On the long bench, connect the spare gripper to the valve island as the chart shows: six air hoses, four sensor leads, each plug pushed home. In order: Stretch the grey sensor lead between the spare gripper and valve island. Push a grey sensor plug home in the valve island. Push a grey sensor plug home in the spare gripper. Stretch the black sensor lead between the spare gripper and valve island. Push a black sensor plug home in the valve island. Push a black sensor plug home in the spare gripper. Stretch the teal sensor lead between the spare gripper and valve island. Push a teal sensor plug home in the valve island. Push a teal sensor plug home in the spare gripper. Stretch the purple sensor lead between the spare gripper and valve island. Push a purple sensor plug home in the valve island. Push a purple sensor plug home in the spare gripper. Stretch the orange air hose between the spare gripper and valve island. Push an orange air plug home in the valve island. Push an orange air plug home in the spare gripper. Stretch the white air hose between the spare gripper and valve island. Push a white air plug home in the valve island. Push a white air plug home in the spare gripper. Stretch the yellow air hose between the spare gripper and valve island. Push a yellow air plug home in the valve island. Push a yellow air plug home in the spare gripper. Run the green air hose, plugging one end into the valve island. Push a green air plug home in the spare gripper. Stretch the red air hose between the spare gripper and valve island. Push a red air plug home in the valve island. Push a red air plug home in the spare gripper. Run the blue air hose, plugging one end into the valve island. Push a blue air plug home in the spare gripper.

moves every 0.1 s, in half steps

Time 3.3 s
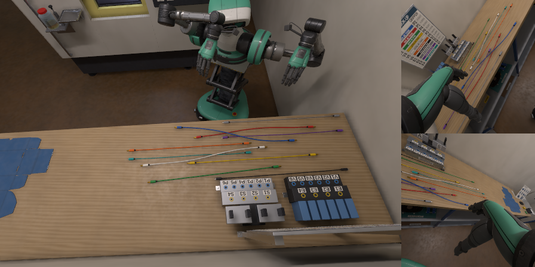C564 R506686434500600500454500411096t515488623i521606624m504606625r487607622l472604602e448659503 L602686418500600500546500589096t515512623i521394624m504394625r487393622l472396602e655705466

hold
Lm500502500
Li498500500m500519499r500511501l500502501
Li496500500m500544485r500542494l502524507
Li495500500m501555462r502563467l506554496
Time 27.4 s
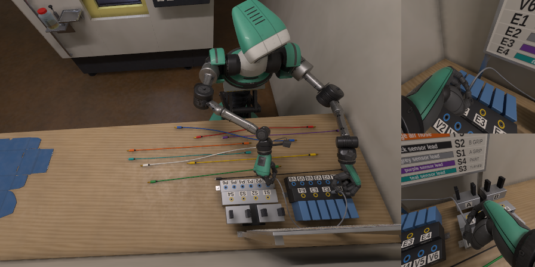C564 R574717295554577465446500416000t518538607i520552608m506546561r490544555l478543550e496688388 L636720280452571448426500567000t517461607i519448608m506455562r489456555l478457550e661711402

Rr500499500
Ll501500500
hold
L500500500
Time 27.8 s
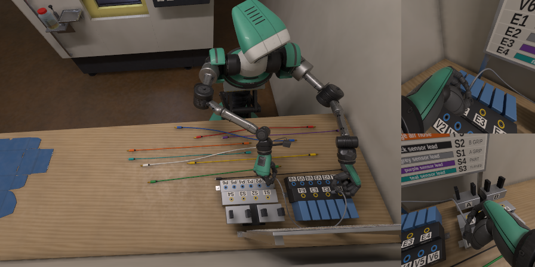C564 R574717295554577465446500416000t518538607i520552608m506546562r490543556l478542551e496688388 L636720280452571448426500567000t517461607i519448608m507455562r490456556l478458551e661711402

L495506498
L491514495
L491518493
L493518494
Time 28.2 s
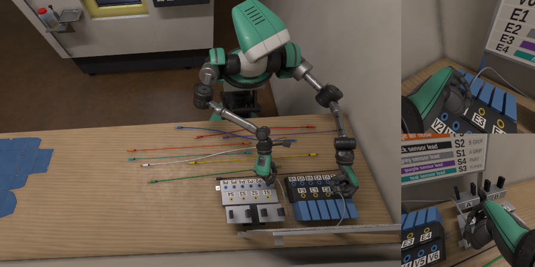C564 R574717295554577465446500416000t518538607i520552608m506546562r490543556l478542551e496688388 L634722279452571448426500567000t517461607i519448608m507455562r490456556l478458551e660712401

L495516498
L497514499
L500508500
hold
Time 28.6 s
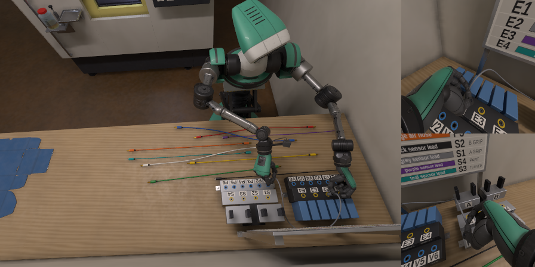C564 R574717295554577465446500416000t518538607i520552608m506546562r490543556l478542551e496688388 L634725278452571448426500567000t517461607i519448608m507455562r490456556l478458551e660713401

Lt502487492i503512492
Lt502485491i503514491
Lt503483488i504516488
L501504502t503480486i504518486
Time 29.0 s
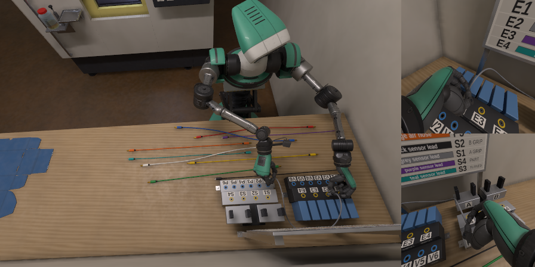C564 R574717295554577465446500416000t518538607i520552608m506546562r490543556l478542551e496688388 L634725278452571448426500567000t517461607i519449608m507455562r490456556l478458551e660713401

L502508506t504478484i505519484
L502514506i505520484
L502520504e509500505
L500526500e505500502
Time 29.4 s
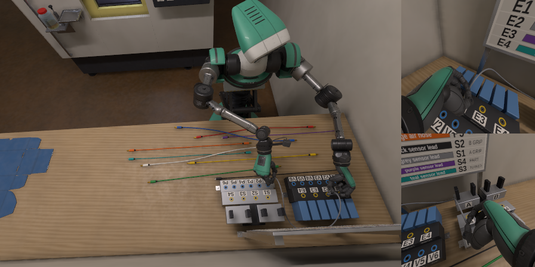C564 R574717295554577465446500416000t518538607i520552608m506546562r490543556l478542551e496688388 L634726279452570447426500568000t518460607i519449608m507455562r490456556l478458551e661713402

L501530497e501508502
L500536496
L502540495
L503536497
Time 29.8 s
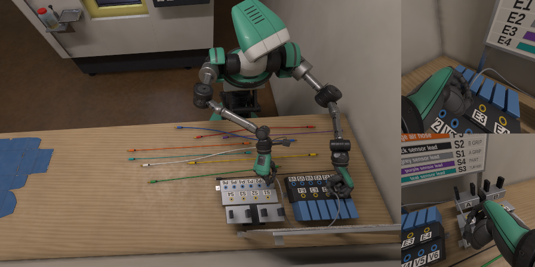C564 R574717295554576465446500416000t518538607i520552608m506546562r490543556l478542551e496688388 L634727279452570447426501568000t518460606i519449607m507455562r490456556l478458551e661714402

hold
hold
L502534495
hold
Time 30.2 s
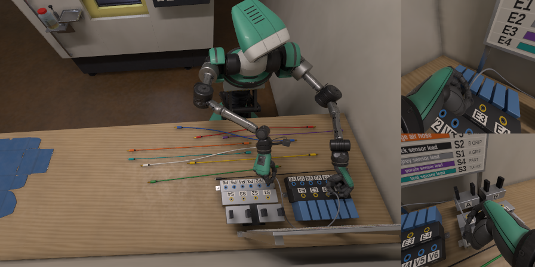C564 R574717295554576465446500416000t518538607i520552608m506546562r490543556l478542551e496688388 L634727279452569447426501568000t518460606i519449607m507455562r490456556l478458551e661714402

hold
R499502492499502498500 L503526497
R496502486499506498500 L503516497
R494502485499506498500 L503512497t502485491i503512491m500501503r500501502l500501501
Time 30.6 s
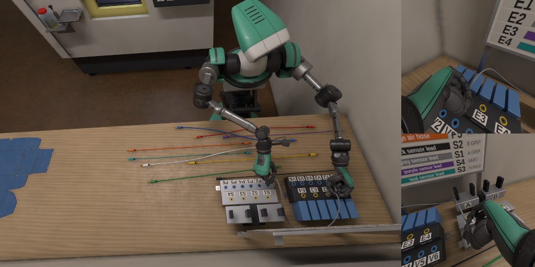C564 R573717294554576464445500417000t518538607i520552608m506546562r490543556l478542551e496688387 L634727279452570447426500568000t518460606i519449607m507455562r490456556l478458551e661714402

R495500487499506498500 L504508498t500499498i500498498m500501504r500502506l501502505
R495500487498506496500 L502508499t500510501i498487500m500503508r500504507l501503506
R495500489497508497500 Lt500513502i498485501m500501509r500502507l501502507
R493500490497508497500 Lt499514503i498486501r500501505
